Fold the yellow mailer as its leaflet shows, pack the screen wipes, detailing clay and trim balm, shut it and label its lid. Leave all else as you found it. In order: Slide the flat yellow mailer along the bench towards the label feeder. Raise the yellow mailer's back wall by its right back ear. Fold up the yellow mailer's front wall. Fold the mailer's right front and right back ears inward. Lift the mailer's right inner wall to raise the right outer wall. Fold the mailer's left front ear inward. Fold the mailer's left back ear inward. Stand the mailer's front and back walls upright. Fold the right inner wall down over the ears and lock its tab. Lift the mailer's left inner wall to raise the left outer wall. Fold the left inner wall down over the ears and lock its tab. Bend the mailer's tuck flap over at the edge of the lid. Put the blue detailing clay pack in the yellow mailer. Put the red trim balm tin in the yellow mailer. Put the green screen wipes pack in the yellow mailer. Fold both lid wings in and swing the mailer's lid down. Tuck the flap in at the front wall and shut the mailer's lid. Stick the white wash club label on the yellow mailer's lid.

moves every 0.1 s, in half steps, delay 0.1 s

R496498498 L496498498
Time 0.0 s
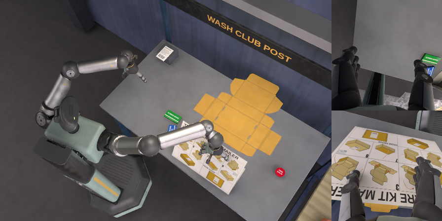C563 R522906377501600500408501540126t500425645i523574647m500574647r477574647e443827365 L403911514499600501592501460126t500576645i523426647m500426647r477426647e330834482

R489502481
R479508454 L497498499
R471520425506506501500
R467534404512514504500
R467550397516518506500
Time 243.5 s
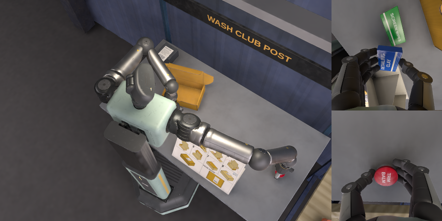C563 R618959365500600500555500584047t500464645i523522646m500529647r477529646e565835347 L466933453499600491582506557047t500537645i523472646m500472647r477477646e432835518

L525494548511436502500e498484501
Re503504505 L525494548510436500500e493494504
L526494550509436499500e497492502
L525494548509438499500e501470502
L525492548508438497500e502466499
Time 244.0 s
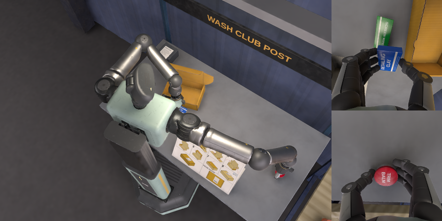C563 R618959365500600500555500584047t500464645i523522646m500529647r477529646e565835347 L473931467501600499535500594047t500537645i523472646m500472647r477477646e431830519

L525494548508436494500
L524494546508438494500
L526494550508438494500e500498500
L525494548507438493500e505476497
L525494548506438491500e507478493
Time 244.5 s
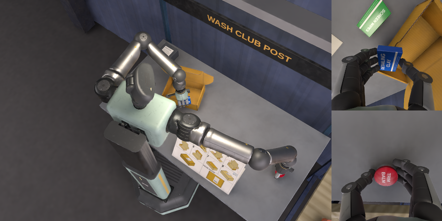C563 R618959365500600500555500584047t500464645i523522646m500529647r477529646e565835347 L481930480504600508475493597047t500537645i523472646m500472647r477477646e430826519

L525496548506438491500e502498499
L521504546505438489500e502514499
L524512546507438488500
L520524544505438487500
L519532538505440487500
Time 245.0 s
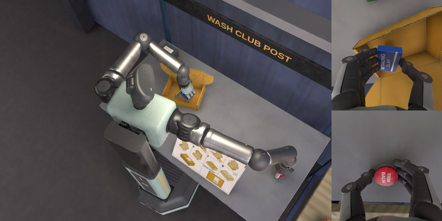C563 R618959365500600500555500584047t500464645i523522646m500529647r477529646e565835346 L489933494507598517424494565047t500537645i523472646m500472647r477477646e430829519

L512548533504446488500
L511558531504454488500
L509566530503474493500
L506568527
L503558515
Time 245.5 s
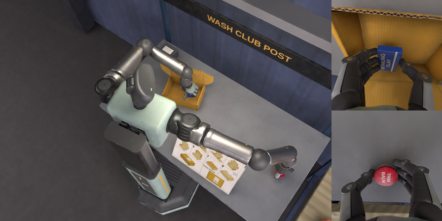C563 R618959365500600500555500584047t500464645i523522646m500529647r477529646e565835346 L492949503508597521407499536047t500537645i523472646m500472647r477477646e431843518

L499542503
L499528498
L497518499
L496510501
L496506501500500500500t500490498i500504499m500506499r500501501
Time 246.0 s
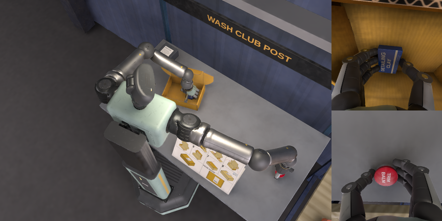C563 R618959365500600500555500584047t500464645i523522646m500529647r477529646e565835346 L493956503509597522407500536047t500538645i523473647m500473647r477478645e432847517

hold
hold
R497470502 L497506502t500495500i500502500m500503500
R490442507 Lt500500501i500501500m500501500r500501500
R469430528 Lt500501500i500499500m500499500r500499500
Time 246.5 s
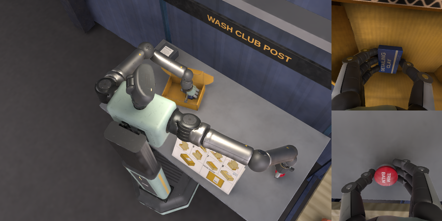C563 R617954365500600500555500584047t500464645i523522646m500529647r477529646e563833343 L493956503509597522407500537049t500539645i523473647m500473647r477478645e431847517

R444434552500498500500 Lr500498500
R427454574500490500500 L495502503t500500499i500498500m500498500r500497501
R413474585500480500500 L495496503i500498500m500498500r500497501
R408484589501472502500 L489472505t500504500i500495500m500495500r500492502
R408488586499466503500 L479444505t500508500i500488500m500488500r500482502
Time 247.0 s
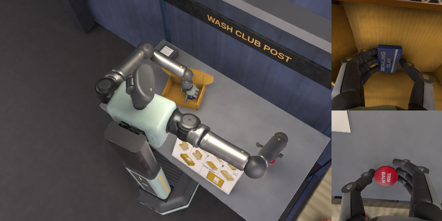C563 R597943385500600500543500590047t500464645i523522646m500529647r477529646e559829337 L492954504508597522407500536053t500540645i523470647m500470647r477475645e430846518

R407486587500464500500 L477430491t500511500i500485500m500485500r500480501
R405486588500464500500 L480430477498504501500t500512500i500485500m500485500r500482501
R410488585501466502500 L482438469498524504500t500512500i500487500m500486499r500485500
R410488588501464502500 L478442467496544508500t500512500i500488500m500487499r500487500
R410486585500464500500 L473454463497554509500t500512500i500488500m500488500r500488500e488458511
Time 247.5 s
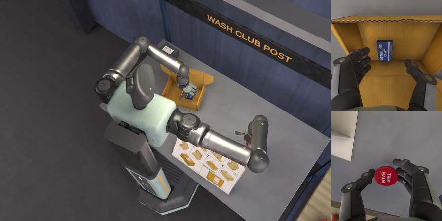C563 R573940409500600500510500600047t500464645i523522646m500529647r477529646e565832346 L487937498509598519415498553087t500555645i523450647m500450647r477450647e426835522

R410486588500464500500 L468466459497558509500t500508500m500492500e491464508
R408486589500464500500 L461476454496560508500t500504500e487474506
R410488585500466500500e533524603 L459484453494560506500t500500499e483482507
R410488585501466502500 L458492451496560505500t500498500e487492506
R412484588501464502500 L458498451495558503500e489496505
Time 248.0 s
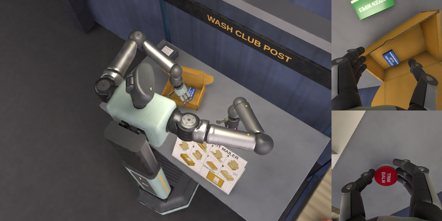C563 R548937434500600501476500597047t500464645i523522646m500529647r477529646e573838371 L477931486511599510458495590101t500561645i523442647m500443647r477443647e422828524

R408488586500464500500e512512636 L458504451495558503500t500499500e487498506
R407488587500464500500e502488653 L458506451497560502500e489502505
R410486588500464500500e488466660 L458508451497560499500e487506506
R411486587500466500500e471456657 L456508453496560498500e487508506
R408486586500466500500e459468646 L456510453496560498500e490508507
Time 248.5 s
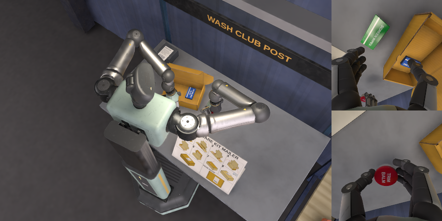C563 R523934458500600500445500583047t500464645i523522646m500529647r477529646e572834413 L465933472512599500513498599100t500560645i523442647m500443647r477443647e419829525

R408486586500464500500 L456516453498558497500
R408486586501464502500e439494621 L459526453498556497500
R410488585501464502500e427472614 L461534456498550497500
R411492587501468502500e417474606 L467544465498530497500
R412506581502472499500e414498594 L475546474
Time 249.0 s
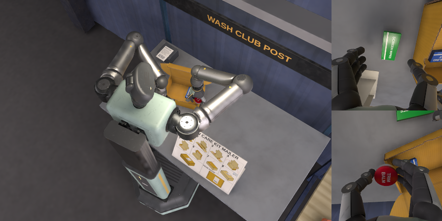C563 R499931482500600500420500561047t500464645i523522646m500529647r477529646e553828446 L455941461513599492556499583100t500560645i523442647m500443647r477443647e418836525

R425544558502484499500e427534571 L484530484500500500500
R449580527 L494508494
R475590502501500502500e476576514
R493580490 L503498498
R499564488
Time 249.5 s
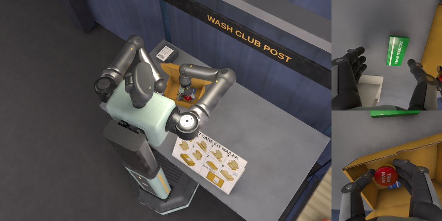C563 R486950490500600499416500555047t500464645i523522646m500529647r477529646e540842457 L453945459513599492556499583100t500560645i523442647m500443647r477443647e418840525

R498546494
R499532498
R502526496
R504524495
hold
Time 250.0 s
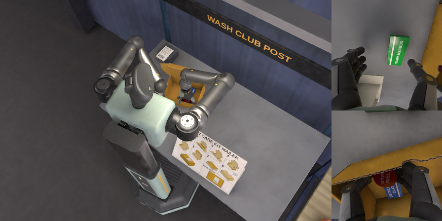C563 R486956490499600503416498554047t500462645i523522646m500527646r477526643e540847456 L453945459513599492556499583100t500560645i523442647m500443647r477443647e418840525

hold
hold
hold
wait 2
L503500501
hold
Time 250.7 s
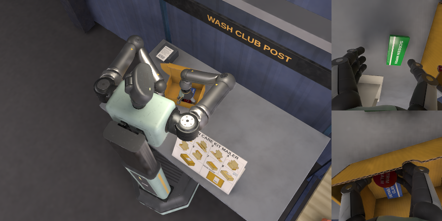C563 R486956490499600503416497554047t500462645i523522646m500527646r477526642e541847456 L454945459513599492556499583100t500560645i523442647m500443647r477443647e418841525

hold
hold
R504508495
R502498496
R498496497
R495496496
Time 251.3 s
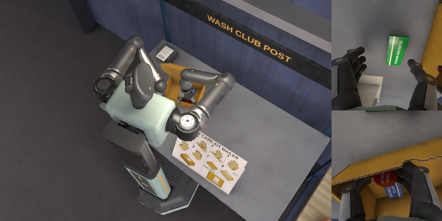C563 R486955490499600502416498554047t500462645i523522646m500527646r477527645e540846456 L454946459513599492556499583100t500560645i523442647m500443647r477443647e418841525

R493498490
R493502486
R494508487
R498512494r500493499
R501512497
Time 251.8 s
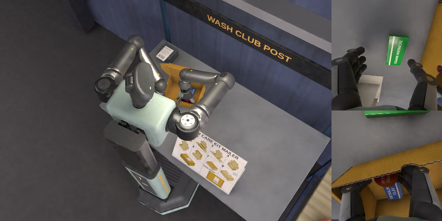C563 R485956489500600500416500555047t500464645i523522646m500528647r477528646e539848456 L454945459513599492556499583100t500560645i523442647m500443647r477443647e418840525

R499510498
R499506498
hold
hold
R502502499t500506499m500496499r500494499 L497502499t500498500i500501500m500501500r500501500
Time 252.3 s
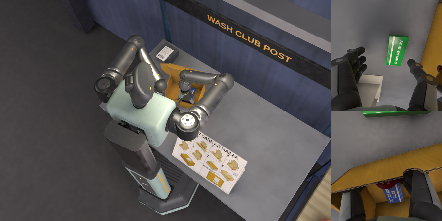C563 R484958488500600500416500555046t500464645i523522646m500528647r477528646e539849456 L454945459513599492556499583100t500560645i523442647m500443647r477443647e418841525

R502504499t500502500m500499500r500498500 L495506503500502500500t500495500i500504500m500505500r500505500
R500504500t500499500m500501500r500501500 L493510507t500491500i500508500m500508500r500508500
R500502500i500501500 L494514509t500489500i500511500m500511500r500511500
R500498500t500499500i500502500m500501500r500501500 L497520514t500491500i500511500m500512500r500512500
R501488502t500499500m500501500r500501500 L503522515t500493500i500511500m500512500r500512500
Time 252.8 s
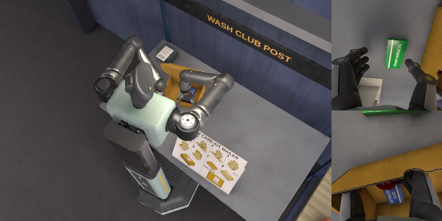C563 R485958489500600500416500555049t500463645i523523646m500529647r477530646e539849456 L453949462513599492557499582080t500550645i523452647m500453647r477453647e415843526

R501462504t500496500i500504500m500503500r500503500e503472505 L513524513t500495500i500511500m500512500r500512500
R501438504t500492500i500509500m500509500r500508500e506456506 L521526510t500494500i500512500m500512500r500512500
R503424505t500491500i500514501m500510500r500509500 L525528505t500493500i500512500m500512500r500512500
R509422506500496500500t500495500i500513501m500508500 L525526498t500491500i500511500m500506500r500506500
R517420500503478501500t500499500 L520520494t500491500i500505500m500505500r500505500
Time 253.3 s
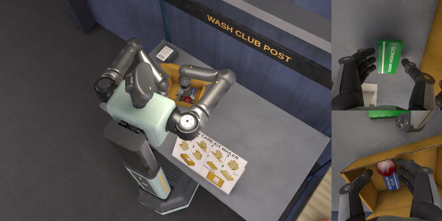C563 R486943491500600500416500554065t500455645i523535647m500538647r477538646e542838456 L458956464513599492557500582056t500543645i523468647m500469647r477469647e416847525

R524418493504460499500t500502500 L515514494t500489500i500505500m500504500r500504500
R534436472504446499500t500503500 L508508494t500499500i500501500m500501500r500501500
R544456458506438501500t500503500e549456450 Lt500497499i500504499m500503499r500503499
R561472461507436500500e555462439 Lt500494499i500505499m500505499r500506499
R570480475507438500500e551470436 Lt500491499
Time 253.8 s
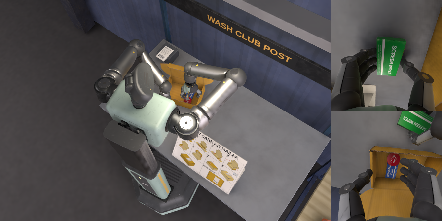C563 R497927484499600506400498506064t500458645i523539647m500540647r477539646e554824445 L460958463513599492557500582052t500540645i523471646m500470646r477470647e418849524

R573484497506438498500e547478437 Lt500490499i500505499
R572484514508438497500e535482445
R570482525509436496500e528482452
R573480533509434496500e519482463 Lm500504499
R567484532508438494500e513482472
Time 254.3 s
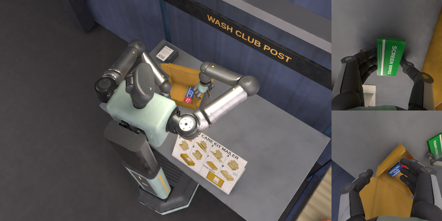C563 R518923488496599512415502448064t500458645i523539647m500540647r477539646e564819430 L461958463513599492557500582051t500540645i523471646m500471646r477470647e418849524

R568482533510438493500
R571480534512436492500
R568480533512436492500
R566480537510436491500
R560480546510438491500
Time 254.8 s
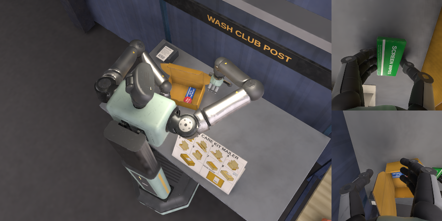C563 R537918498494598518459514410064t500458645i523539647m500540647r477539646e566814423 L461958463513599492557500582051t500540645i523471646m500471646r477470647e418849524

R549480561509446492500
R535480573507460493500e474486547
R512482571506478494500
R497486560
R494494533
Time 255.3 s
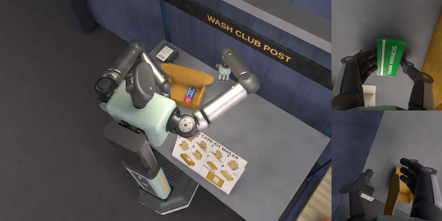C563 R545913516493598521489520403064t500458645i523539647m500540647r477539646e560812433 L461958463513599492557500582051t500540645i523471646m500471646r477470647e418849524

hold
hold
hold
hold
hold
L499474498
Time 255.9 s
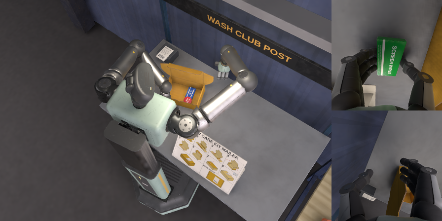C563 R545913517494597521489521403064t500458645i523539647m500540647r477539646e560812434 L461958463513599492557500582051t500540645i523471646m500471646r477470647e418849524

L499448498500496500500
L500430500501480502500e508452504
L498422501501462504500e511446502
L501426509501450504500e507448503
L506432523501442504500e499448503
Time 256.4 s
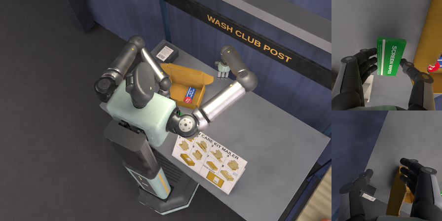C563 R545913517494597521489521403064t500458645i523539647m500540647r477539646e560812434 L461942464512599494539500592051t500540645i523471646m500471646r477470647e419837525

L507446539501438504500
L510460554501438504500
R497498499 L513476561501438504500
L514486563502438503500
L514490563503440501500
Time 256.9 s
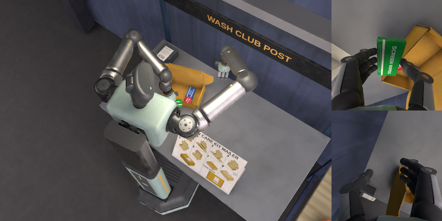C563 R545913517494597521489520403064t500458645i523539647m500540647r477539646e560812434 L464931477510600502482500598051t500540645i523471646m500471646r477470647e415829527

L514492568504440499500
L514496568503438498500e480494506
L513502566503438498500
L513518561503440498500
L511534553505440497500
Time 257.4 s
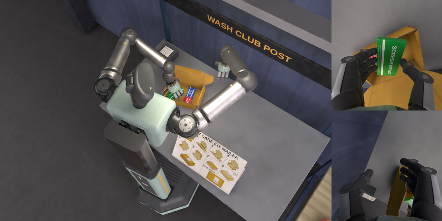C563 R545913517494597521489521403064t500458645i523539647m500540647r477539646e560812434 L468931496507599509430498571051t500540645i523471646m500471646r477470647e410830528

L507550539506442494500
L504564524506448494500
L502572513502470496500e512548492
L500570507502490499500
L499558503
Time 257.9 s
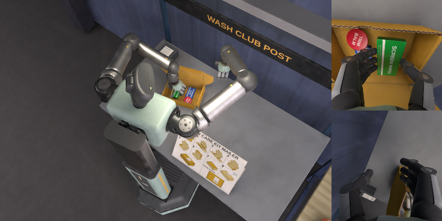C563 R545913517494597521489521403064t500458645i523539647m500540647r477539646e560812434 L471948505505599515407500536051t500540645i523471646m500471646r477470647e413842527

L499544498
L498530497
L498520497
L497508499
Li500503501r500506499
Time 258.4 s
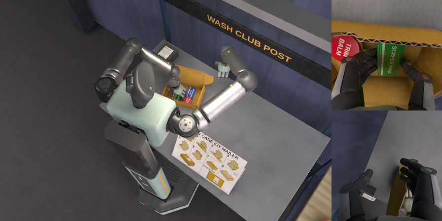C563 R545913517494597521489521403064t500458645i523539647m500540647r477539646e560812434 L471957505506599516407500536051t500540645i523471646m500471646r477470647e413847526

hold
hold
L497502499t500495500i500502500m500502500r500503500
L498502501t500499500i500500499m500501500r500499500
Lt500501500i500499500m500499500
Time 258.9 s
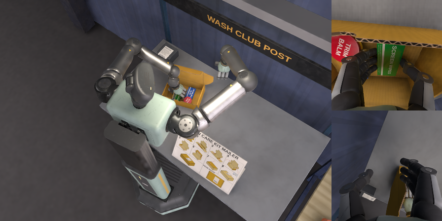C563 R545913517494597521489521403064t500458645i523539647m500540647r477539646e560812434 L471957505506599515407500536053t500540645i523471646m500470646r477470647e413847526

Li500499500r500499500
L497500499t500501500i500498500m500499500r500499500
L498494501t500501500m500498500r500499500
L505476511508500497500t500503500i500495500m500497500r500497500
L512458521513500494500t500504500m500497500
L522466526515500494500t500502500i500496500m500496500r500496500
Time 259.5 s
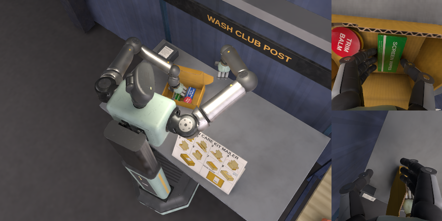C563 R545913517493597521489520403064t500458645i523539647m500540647r477539646e560812434 L472953508508598520407500536058t500543645i523467646m500467646r477467647e413845526

L535486523514500495500t500499500i500495501m500495500r500494500e530486491
L542498505m500495500r500495500
L543500488t500497500
L526502478t500497500i500498500
L504502478
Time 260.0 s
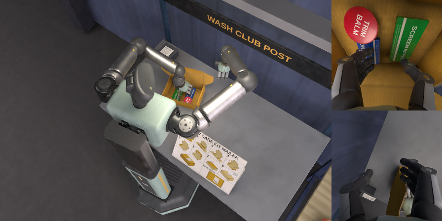C563 R545913517493597521489521403064t500458645i523539647m500540647r477539646e560812434 L482951509510596526407500536062t500542645i523462647m500462646r477462647e422844523

L494500480
L492498484
L493498490
hold
hold
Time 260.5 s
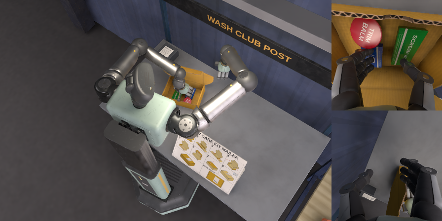C563 R545913517494597521489521403064t500458645i523539647m500540647r477539646e560812434 L482952506510596526407500536061t500541645i523461647m500462646r477462647e423845522

hold
hold
L496498498
hold
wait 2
L492470488
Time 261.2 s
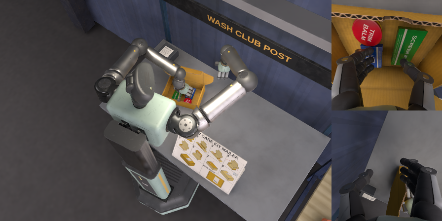C563 R545913517494597521489521403064t500458645i523539647m500540647r477539646e560812434 L481952505510596526407500536061t500541645i523461647m500462646r477462647e423845522

L487440477500502500500
L480420475501516502500e496442508
L473416477502530506500e498414508
L453424488501544509500e473412513
L435440503501554512500
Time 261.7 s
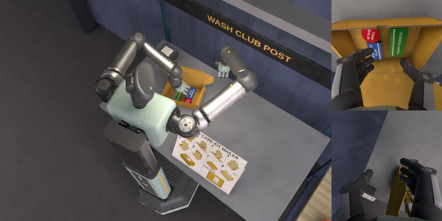C563 R545913517493597521489521403064t500458645i523539647m500540647r477539646e560812434 L475932500512596525416496555061t500541645i523461647m500462646r477462647e420827525

L423456518502558513500
L417472527502558511500
L416478533502558511500
L418482539504558509500
L425482546504558509500
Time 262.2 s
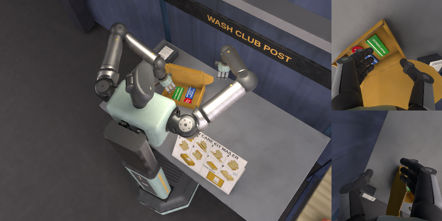C563 R545913517494597521489520403064t500458645i523539647m500540647r477539646e560812434 L453924508514597520459487590061t500541645i523461647m500462646r477462647e392818531

L430480554504558509500
L441478566506560508500
L448480574506560508500
L457482580504560507500
L466482581504560507500
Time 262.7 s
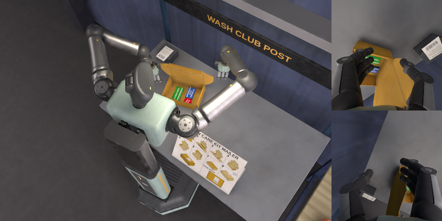C563 R544913517494597521489521403064t500458645i523539647m500540647r477539646e560812434 L438919526517597515514482597061t500541645i523461647m500462646r477462647e361816527

L474482583506560506500
L485480585506558506500
L507480582505544504500e511488502
L527478579505528504500e538480510
L539482561504514502500
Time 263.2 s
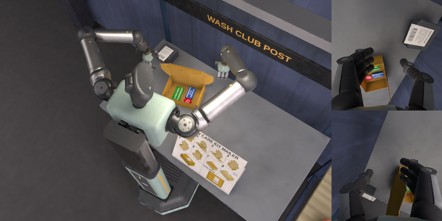C563 R544913517494598521489521403064t500458645i523539647m500540647r477539646e560812434 L437914549519598511555480581061t500541645i523461647m500462646r477462647e357814526

L540488541
L524492518
L507496503
hold
hold
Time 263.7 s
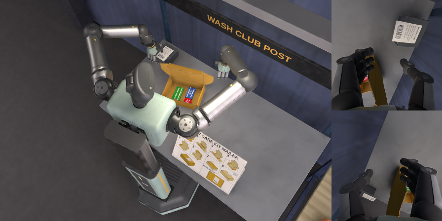C563 R544913517494597521489521403064t500458645i523539647m500540647r477539646e560812434 L442912555519598512556479580061t500541645i523461647m500462646r477462647e363813527

R486500497t500502500i500498500m500498500r500498501 L507502493t500498500i500502500m500502500r500502500
R474502493t500505500i500495500m500495500r500495501 L517504486t500495500i500505500m500505500r500505500
R473502489t500508500r500495500 L515502476
R474500484t500505500i500495500m500495500r500495500 L506498467t500495500i500505500m500505500r500505500
R475498474t500505500i500495500m500495500r500495500 L499498460501502497500t500495500i500505500m500505500r500505500
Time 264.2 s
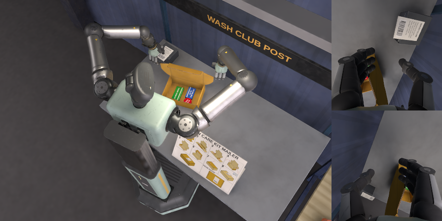C563 R539914516494598521489521403054t500464645i523535647m500535647r477535647e560812433 L445913550519598512557479580053t500537645i523466647m500466646r477466647e364813528

R473496467501498502500t500505500i500495500m500495500r500495500 L498496458t500495500i500505500
R463496467t500504499i500498499m500498499r500497499 L505496451i500502500m500501500r500503500
R453498469502498503500t500513497i500494499m500494499r500492499 L515496447501502497500t500489498i500505499m500505499r500508499
R447498478505494504500t500520495i500490498m500490498r500487498 L527498448501506494500t500482495i500509498m500509498r500512498e517496503
R443498488505488504500t500518495r500488498 L534498453501512494500i500509498m500509498r500512498
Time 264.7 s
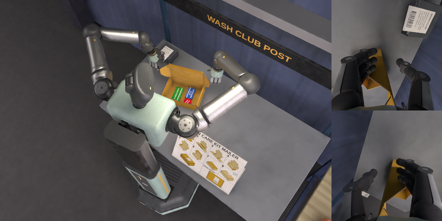C563 R531914508492597522492522403041t500471644i523529646m500530646r477532646e562812429 L445913539521597512559478578041t500530645i523471646m500471646r477468647e363814527

R446498498506484506500t500494502i500502501m500502501r500499501e496498508 L537498463502518492500t500505501i500498501m500498501r500501500
R452500504508478509500t500488503m500505501r500503501 L536500471502522489500r500497501
R461500502511468509500 L529500475501532487500t500512503r500495501
R468500500511460509500i500503500r500502500 L523500480500540486500i500497500r500497500
R472498505508458509500 L524500486501540487500r500498501
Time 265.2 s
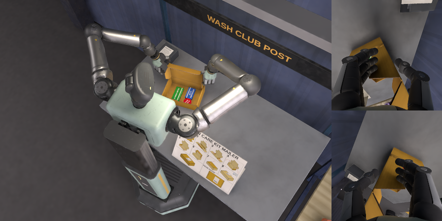C563 R518914508479594526516530406041t500470645i523529647m500529646r477531647e564813428 L455913531533594505575470559041t500530645i523471647m500471647r477470647e363815528

R473498511506462508500 L527498489500538490500r500499500
R482498510503478505500r500498500 L518498495499524496500r500501500
hold
Rr500496500 Lr500503500
Rr500495500 Lr500503500
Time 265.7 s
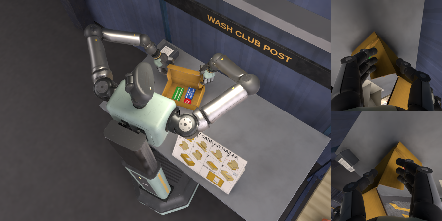C563 R514913510471593524532533411042t500469645i523529646m500529646r477533647e563814430 L459913530537593499584467544043t500531645i523470646m500471647r477468647e364816528

R498500497r500495500 L499500496r500504500
R491504490r500495499 L500504486
R483508478502500499500r500495499 L497508473502500499500
R478518467 L493516461503500498500r500503500
R476526458504502499500 L489526455e497512502
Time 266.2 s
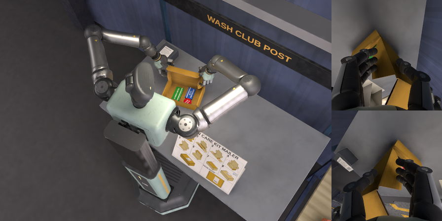C563 R511916506471593525533534412042t500469645i523529646m500529646r477529646e564815428 L458915525538592500583466543043t500531645i523470646m500471647r477470647e363818528

R481534455504502499500r500497500 L484536455503498498500e499518503
R484542455506500498500 L483544456506500498500e495526503
R487550456517500493500 L479550459517500493500e494538502
R490552456528500491500r500499500e527560450 L476554461528500488500e478558500
R498552461531500489500e527570443 L474552469533500488500r500501499e462580494
